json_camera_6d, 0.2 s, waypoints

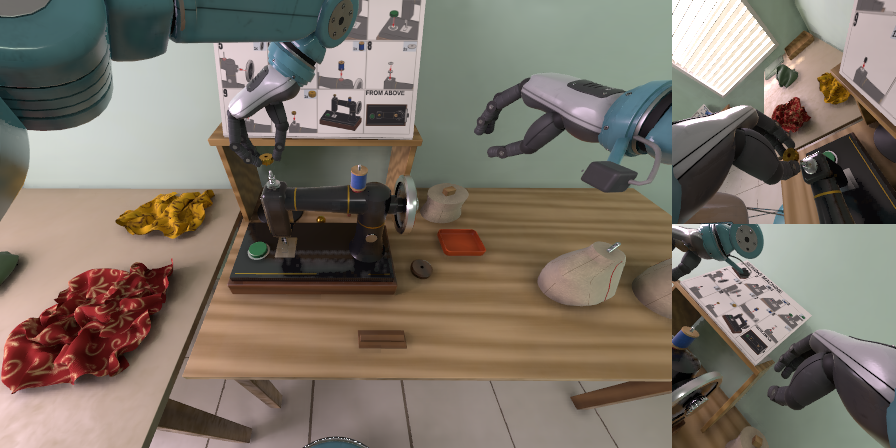R 236 -130 366, -18 17 97, -25 -96 12, 22, tips 15 28 124, 23 65 126, 7 65 125. L -123 -121 423, -1 70 71, 97 -18 18, 18, tips 15 -29 124, 24 -63 126, 6 -62 125. Base. Head 0 46. Camera 540, 0 -70 -72
{"right": {"position": [0.236, -0.130, 0.366], "rotation": [-0.951, 0.221, -0.217, -0.252, -0.960, 0.125], "gripper": 0.022, "thumb": [0.015, 0.028, 0.124], "index": [0.023, 0.065, 0.126], "middle": [0.007, 0.065, 0.125]}, "left": {"position": [-0.123, -0.121, 0.423], "rotation": [-0.255, -0.690, 0.677, 0.967, -0.178, 0.182], "gripper": 0.018, "thumb": [0.015, -0.029, 0.124], "index": [0.024, -0.063, 0.126], "middle": [0.006, -0.062, 0.125]}, "base": [0.000, 0.000, 0.000], "head": [0.001, 0.799]}

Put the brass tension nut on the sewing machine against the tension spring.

{"right": {"position": [0.235, -0.130, 0.366], "rotation": [-0.951, 0.221, -0.217, -0.252, -0.960, 0.125], "gripper": 0.022, "thumb": [0.015, 0.028, 0.124], "index": [0.023, 0.065, 0.126], "middle": [0.007, 0.065, 0.125]}, "left": {"position": [-0.123, -0.117, 0.427], "rotation": [-0.239, -0.696, 0.677, 0.971, -0.164, 0.173], "gripper": 0.003, "thumb": [0.015, -0.031, 0.123], "index": [0.023, -0.061, 0.125], "middle": [0.006, -0.061, 0.124]}, "base": [0.000, 0.000, 0.000], "head": [0.001, 0.799]}
